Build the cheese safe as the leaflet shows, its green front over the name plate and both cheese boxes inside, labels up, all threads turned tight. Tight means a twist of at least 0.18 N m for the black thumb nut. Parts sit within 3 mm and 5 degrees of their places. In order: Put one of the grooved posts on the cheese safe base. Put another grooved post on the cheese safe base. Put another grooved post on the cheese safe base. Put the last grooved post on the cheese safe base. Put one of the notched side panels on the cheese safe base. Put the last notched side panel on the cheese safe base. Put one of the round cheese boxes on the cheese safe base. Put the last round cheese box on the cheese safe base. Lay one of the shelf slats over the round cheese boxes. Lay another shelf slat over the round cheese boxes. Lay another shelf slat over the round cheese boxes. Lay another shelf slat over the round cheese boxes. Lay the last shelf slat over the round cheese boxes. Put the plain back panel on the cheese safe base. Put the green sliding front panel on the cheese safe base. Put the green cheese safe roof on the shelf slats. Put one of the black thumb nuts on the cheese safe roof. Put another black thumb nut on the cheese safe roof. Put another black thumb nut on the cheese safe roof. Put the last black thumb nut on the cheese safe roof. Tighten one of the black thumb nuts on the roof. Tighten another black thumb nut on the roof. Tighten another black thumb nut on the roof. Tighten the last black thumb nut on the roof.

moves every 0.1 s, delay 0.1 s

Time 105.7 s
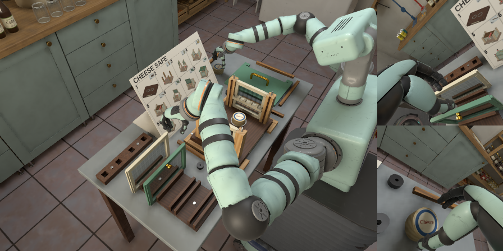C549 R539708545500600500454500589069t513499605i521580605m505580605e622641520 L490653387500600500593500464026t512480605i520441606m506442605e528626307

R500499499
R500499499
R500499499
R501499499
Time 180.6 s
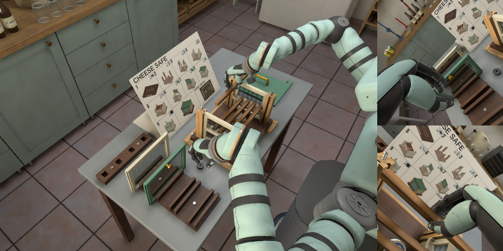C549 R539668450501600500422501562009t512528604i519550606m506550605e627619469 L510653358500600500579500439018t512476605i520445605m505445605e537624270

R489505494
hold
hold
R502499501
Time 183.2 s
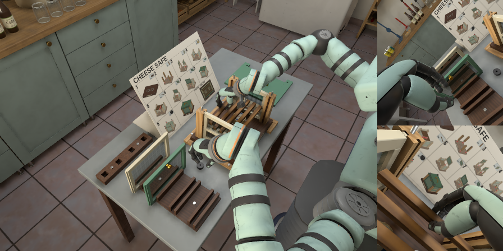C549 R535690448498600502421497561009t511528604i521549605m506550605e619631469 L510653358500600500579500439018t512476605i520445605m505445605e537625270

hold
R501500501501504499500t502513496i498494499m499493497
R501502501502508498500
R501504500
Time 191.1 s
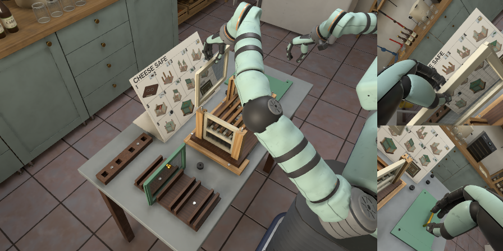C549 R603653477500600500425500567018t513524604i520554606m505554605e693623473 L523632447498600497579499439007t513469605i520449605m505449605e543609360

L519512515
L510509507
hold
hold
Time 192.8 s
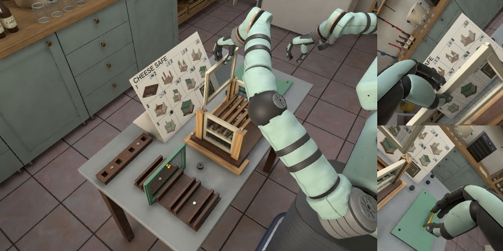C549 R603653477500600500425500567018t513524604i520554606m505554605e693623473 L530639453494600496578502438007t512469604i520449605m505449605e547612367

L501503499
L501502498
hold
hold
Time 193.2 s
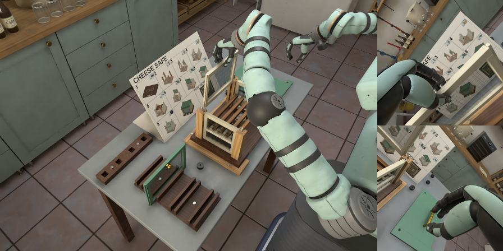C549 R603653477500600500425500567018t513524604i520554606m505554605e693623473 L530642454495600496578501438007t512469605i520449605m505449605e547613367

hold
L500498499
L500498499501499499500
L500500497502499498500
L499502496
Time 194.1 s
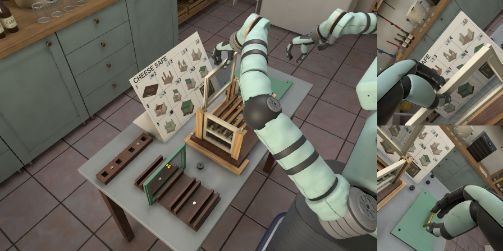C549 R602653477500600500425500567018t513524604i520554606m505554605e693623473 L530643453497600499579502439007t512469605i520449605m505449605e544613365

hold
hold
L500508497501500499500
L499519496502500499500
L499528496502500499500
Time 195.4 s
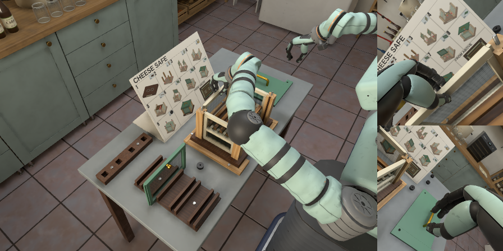C549 R603653477500600500425500567018t513524604i520554606m505555605e693623473 L529676453498600501579502439007t512469605i520449605m505449605e536626364

L500505498
hold
hold
hold
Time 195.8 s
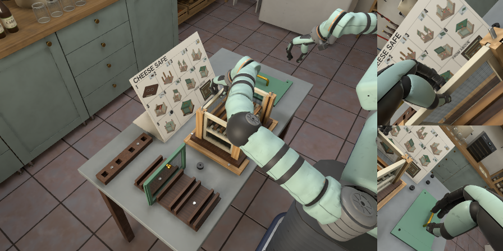C549 R603653477500600500425500567018t513524604i520554606m505554605e693623473 L530679453498600501579502439007t512469605i520449605m505449605e535627364

L500500499t501489497i499506498m500506498
Lt500496499i500502499m500502499
Lt500501500i500499500m500499500
Li500498500m500498500
Lt500501500i500498500m500498500
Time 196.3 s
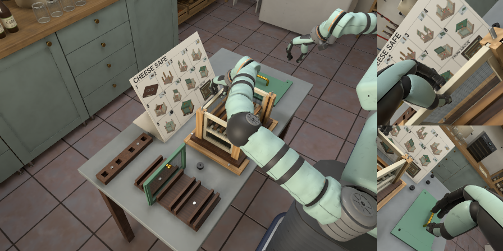C549 R603653477500600500425500567018t513524604i520554606m505554605e693623473 L530679453498600501579502439010t511471605i520448605m505448606e535627364

Lt500502500i500497500m500497500
Lt500507500i500495500m500495500
Lt501508500i500495500m500495500
Lt501506500i500498500m500498500
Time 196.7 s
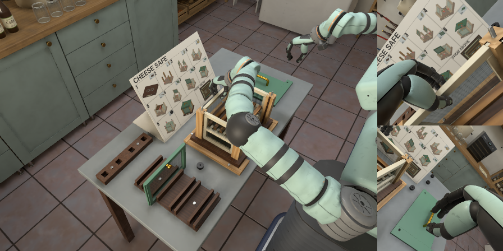C549 R603653477500600500425500567018t513524604i520554606m505554605e693623473 L530679453498600501579502439018t511475605i520444605m505444605e535628364

hold
Lm501500500
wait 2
L500497498
L500495498
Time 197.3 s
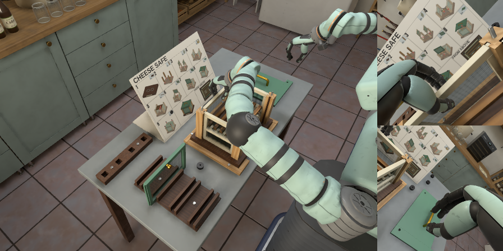C549 R603653477500600500425500567018t513524604i520554606m505554605e693623473 L530679453498600501579502439023t512479605i520443605m506443605e535628364

L501488498
L500480498
L497474493
L493472487
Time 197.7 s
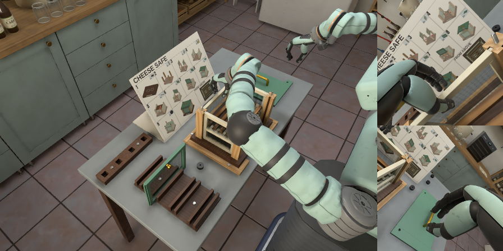C549 R603653477500600500425500567018t513524604i520554606m505554605e693623473 L530674453498600501579502439023t512479605i520443605m506443605e536625363

L487478478
L481487469
L474495460e481494464
L469499453e479497456
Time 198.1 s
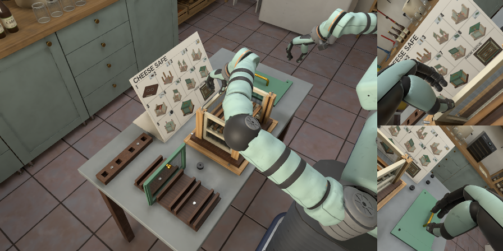C549 R603653477500600500425500567018t513524604i520554606m505554605e693623473 L524666444498600501579502439023t512479605i520443605m506443606e531621354

L467500450
L467502448499499499500
L467506448
L466508448
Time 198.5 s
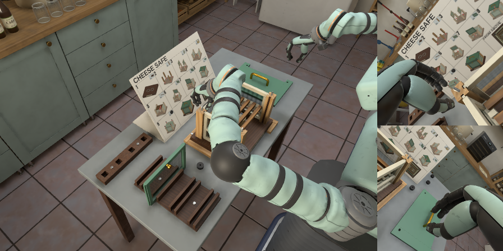C549 R603653477500600500425500567018t513524604i520554606m505554605e693623473 L510666423499600501579502439023t512479605i520443605m506443606e523620333

L466508448
L467509448
L467509448
L467508449499500499500
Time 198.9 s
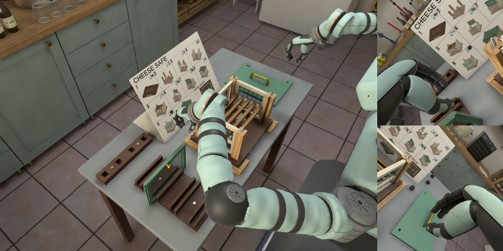C549 R602653477500600500425500567018t513524604i520554606m505554605e693623473 L496671400499600501579502439023t512479605i520443605m506443606e519625310

L469508452
L471508456
L478510465
L485511475
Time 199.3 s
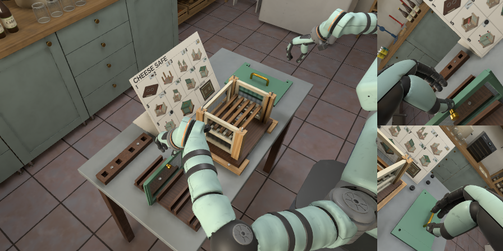C549 R602653476500600500425500567018t513524604i520554606m505554605e693623473 L482675379500600500579500439023t512479605i520443605m506443606e522629293

L493507487
hold
L501499500
hold
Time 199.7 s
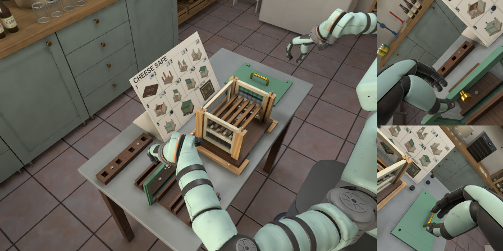C549 R602653476500600500425500567018t513524604i520554606m505554605e693623473 L477678373500600500579500439023t512479605i520443605m506443606e523631289

hold
hold
L501498500
L501498501
hold
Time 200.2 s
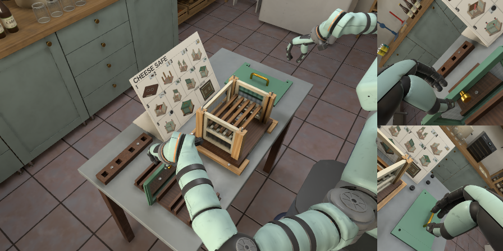C549 R602653476500600500425500567018t513524604i520554606m505554605e693623473 L477678373500600500579500439023t512479605i520443605m506443606e523631289

hold
hold
L501505499e499498504
L501512499e498501504
L501512499
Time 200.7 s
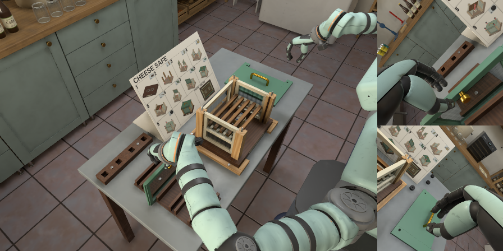C549 R602653476500600500425500567018t513524604i520554606m505554605e693623473 L477680373500600500579500439023t512479605i520443605m506443606e523630289

L501510499
hold
L501500499
hold
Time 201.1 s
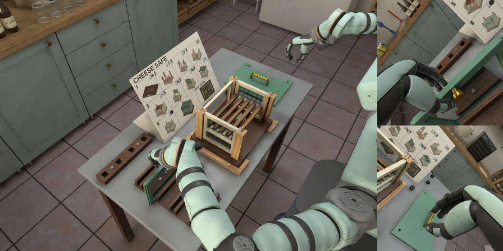C549 R602653476500600500425500567018t513524604i520554606m505554605e693622473 L478684373500600500579500439023t512479605i520443605m506443606e523632289

hold
Lt501495500i500503500m500503500
L501499500499500500500t501493500i500505500m500506500
L501500500i500505500
Lt500494500i500505500m500506500
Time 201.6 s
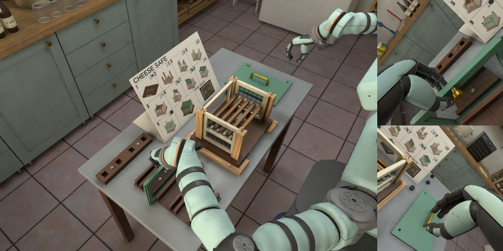C549 R602653476500600500425500567018t513524604i520554606m505554605e693622473 L478685373500600499579500439015t513474605i520446605m506446606e523632289

Lt500494500i500505500m500506500
Lt500496500i500506500m500506500
Lt500496499i500502500m500502499
L500497499t501489496i499503498m499504497
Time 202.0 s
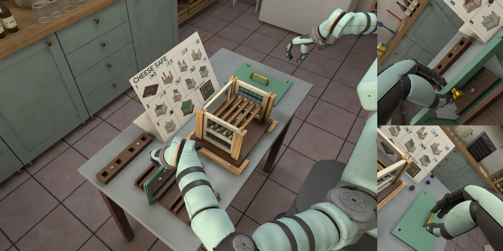C549 R602653476500600500425500567018t513524604i520554606m505554605e693622473 L478685373500600499579500439009t513472606i520451606m506451607e523632290

L500490499t501483493i499505497m499506496
L501480500t501482493i499507497m499508496
L504470501i499508497
L508463503t501484494
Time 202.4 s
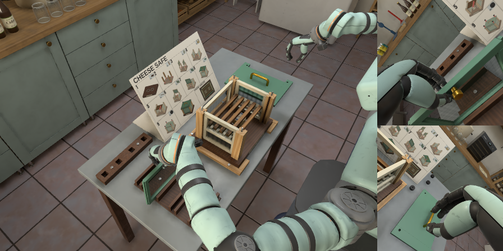C549 R602653476500600500425500567018t513524604i520554606m505554605e693622473 L478679373500600499579500439007t513470605i520450605m505450605e523631289

L516460509
L525459515
L531456519
L535453520
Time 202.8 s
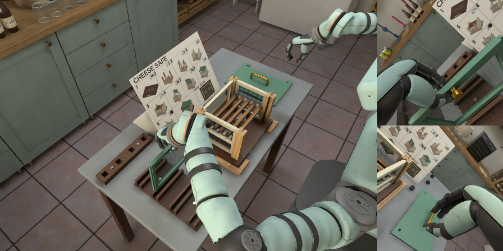C549 R602653476500600500425500567018t513524604i520554606m505554605e693622473 L486662378500600499579500439007t513470605i520450605m505450605e524625291

L536452520
L535454520e505475523
L532462519
L531472518
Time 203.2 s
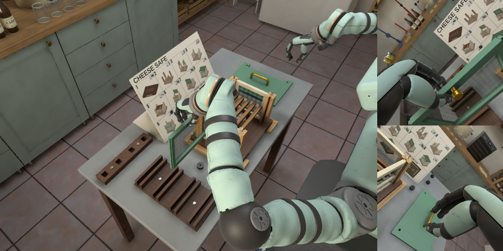C549 R602653476500600500425500567018t513524604i520554606m505554605e693622473 L501642388500600499579500439007t513470605i520450605m505450605e525616299

L536482521
L543489525
L549491528
L552490530
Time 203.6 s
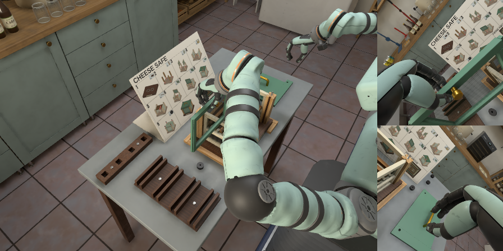C549 R602653476500600500425500567018t513524604i520554606m505554605e693623473 L517636398500600499579500439007t513470605i520450605m505450605e528608309

L553490531
L553490530
L552490530
L550491529
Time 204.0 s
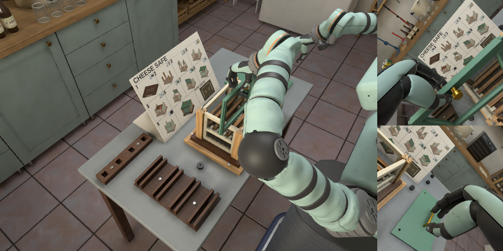C549 R603653477500600500425500567018t513524604i520554606m505554605e693623473 L540632412499600499579500439007t513470605i520450605m505450605e535599325

L543496524
L535502519
L525511513
L516517507
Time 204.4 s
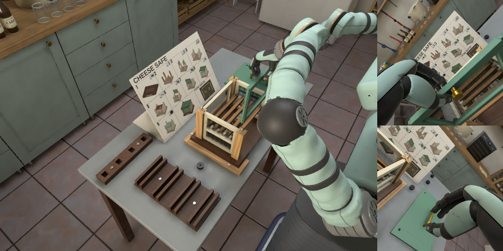C549 R603653477500600500425500567018t513524604i520554606m505554605e693623473 L558632423499600499580500439007t513470605i520450605m505450605e545592340

L507511502
hold
L500499498
hold
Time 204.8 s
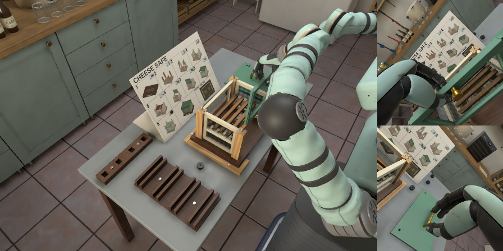C549 R602653477500600500425500567018t513524604i520554606m505554605e693623473 L561636425500600499579500439007t513470605i520450605m505450605e546593343

hold
hold
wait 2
L500498497t502485494i498509497
hold
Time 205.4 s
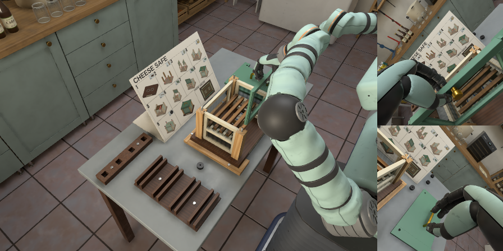C549 R603653477500600500425500567018t513524604i520554606m505554605e693623473 L561637425500600499579500439007t513470605i520450605m505450605e546593343

hold
hold
L501503498500500501500
L502507498501500502500
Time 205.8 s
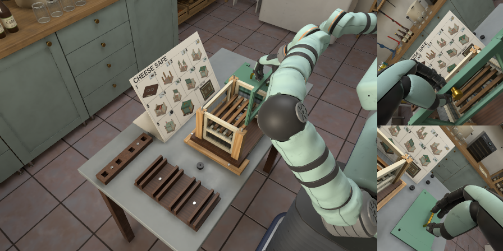C549 R603653477500600500425500567018t513524604i520554606m505554605e693623473 L561637425499600499579500439007t513470604i520451605m505451605e546593343

L502507498
L500505498
L500504498
L501503499
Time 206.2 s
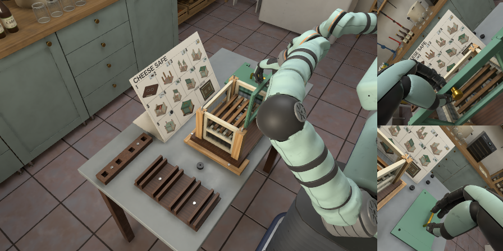C549 R603653477500600500425500567018t513524604i520554606m505554605e693623473 L561640425498600500579502439007t513470604i520451605m505451605e545593343

L501501499
hold
hold
L500498498501501500500
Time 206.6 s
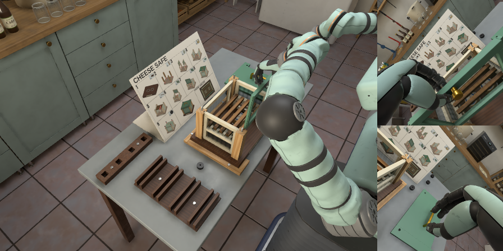C549 R603653477500600500425500567018t513524604i520554606m505554605e693623473 L561641425498600500579502439007t513470604i520451605m505451605e545594344

L500499498
L499501497501501499500
L499503496502501499500
L499503496502500499500
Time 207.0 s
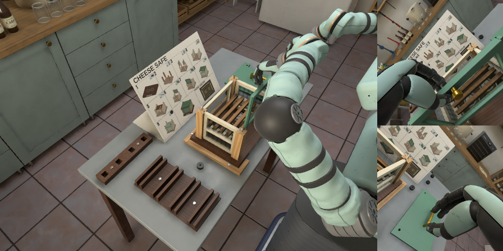C549 R603653477500600500425500567018t513524604i520554606m505554605e693623473 L561642424499600501578502438007t513470604i520451605m505451605e544594343

L499502497
L499501498
hold
hold
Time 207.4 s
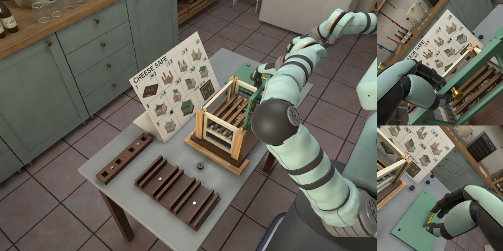C549 R603653477500600500425500567018t513524604i520554606m505554605e693623473 L560644424499600502579502438007t513470604i520451605m505451605e543595342

hold
L500508497502500499500
L499518496
L499528496
L500536498501500500500
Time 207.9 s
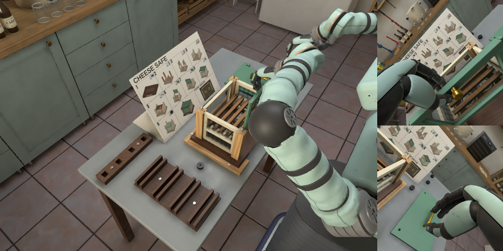C549 R603653477500600500425500567018t513524604i520554606m505554605e693623473 L560648423500600504579502438007t513470604i520451605m505451605e541597342

L501540499
L501541499
L500538498
L500533498
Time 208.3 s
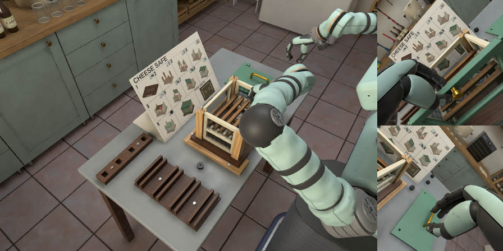C549 R603653477500600500425500567018t513524604i520554606m505555605e693623473 L560666424500600505579503438007t513470604i520451605m505451605e538603346

L500523498
L501514498
L501508499
L500505499
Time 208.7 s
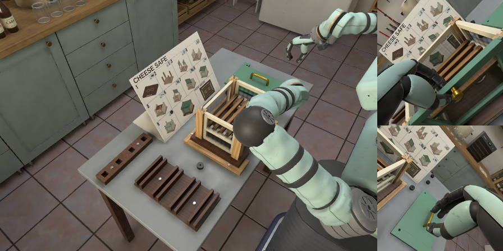C549 R603653477500600500425500567018t513524604i520554606m505554605e693623473 L560677423500600505579503438007t513470604i520451605m505451605e536608350

hold
L500500498
hold
hold
R499503503499496500500 Lt500492498i499504499m500504499
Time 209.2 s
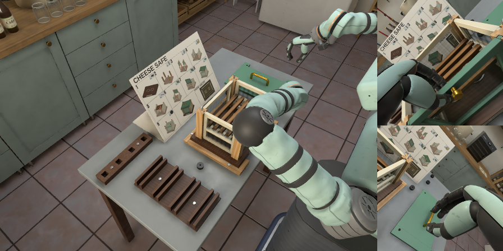C549 R603653477500600500425500567018t513524604i520554606m505554605e693623473 L560679423500600505579503438007t513470604i520451605m505451605e536609351

R497508508499491499500 Lt500500501i500501500m500501500
R496513514499485498500 L500499499t500501500i500499500m500499500
R495518519498480497500 Lt500501500i500498500m500498500
R494523523498476496500 Lt500501499i500497500m500497500
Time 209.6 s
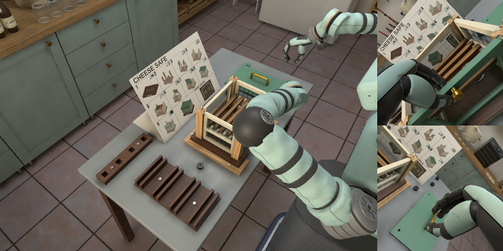C549 R601657480502600498417503556018t513524604i520554606m505554605e693624473 L560679423500600505579503438009t513472605i520450606m505450606e536609351

R493526525498473495500 L500496498t500502500i500497500m500497500
R492526526499472495500 L500488498t500508500i500493500m500493500
R492527526500472494500e475503511 L500479498t500507500
R493527526500471494500e470504512 L496473493500501500500
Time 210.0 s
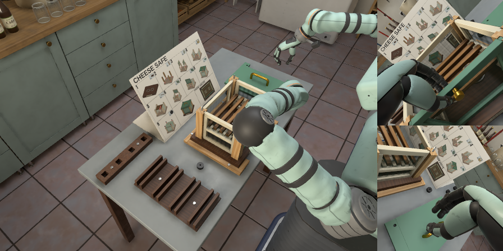C549 R598669492511599497403511520018t513524604i520554606m505555605e689626476 L560677423500600505579503438016t513475605i520446606m505446606e536608350

R493526526501471495500 L491471486500503500500
R493527525502471495500 L483477476499504500500
R492528525503471494500 L475485467499505500500
R492528525503472494500 L468488458499507500500
